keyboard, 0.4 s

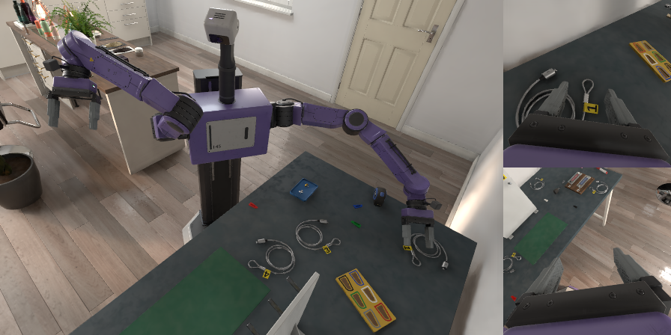R -466 457 667, -1 75 -66, -100 -4 -3, 94. L 654 839 582, -6 58 -82, -100 0 7, 69. Base. Camera 886, 4 66 75, 100 -6 0

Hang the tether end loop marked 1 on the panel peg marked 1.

L> a1 f4 s3 x37
